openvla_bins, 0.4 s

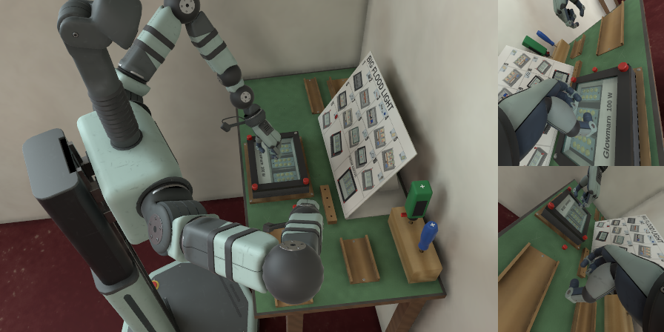R 140 152 1130, 8 63 77, 19 -77 61, 16, tips 14 19 91, 14 59 92, 6 36 62, -8 34 55. L 60 -32 1321, 8 64 76, -76 -45 46, 16, tips 14 -19 91, 14 -59 91, 5 -36 62, -8 -34 55. Base. Camera 1869, -8 -63 -77

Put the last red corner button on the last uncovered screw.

128 128 128 128 128 128 51 128 128 128 128 128 128 128 128 128 128 128 128 161 178 96 128 99 95 52 128 128 128 128 128 128 128 128 128 128 128 128 128 128 128
